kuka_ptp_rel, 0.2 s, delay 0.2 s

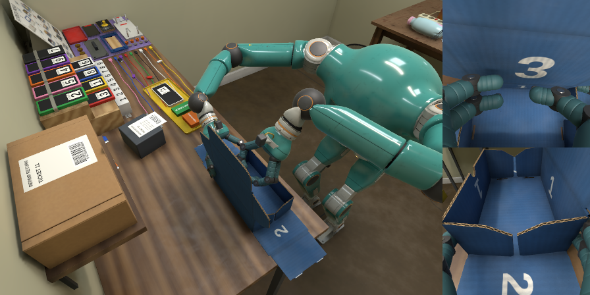R joints 97 70 -63 87 145 -53 18, 590 -79 43, 1 89 -45, 100 -1 0, 126, tips 0 -77 144, 12 74 146, -12 74 145. L joints 134 56 -76 102 -109 81 -13, 633 52 158, 64 -7 -76, -3 -100 6, 27, tips 0 22 129, 12 -22 131, -12 -21 130. Torso joints 314. Base. Camera 905 373 739, -35 -57 -75, -84 54 -2

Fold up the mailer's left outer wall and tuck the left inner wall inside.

R: PTP_REL {A1 -0.12, A2 0.00, A3 0.01, A4 -0.01, A5 0.03, A6 0.01, A7 -0.10}
R: GRIP(118.6)
L: PTP_REL {A1 -2.35, A2 7.80, A3 0.90, A4 0.26, A5 8.48, A6 -3.08, A7 -7.39}
L: GRIP(26.8)
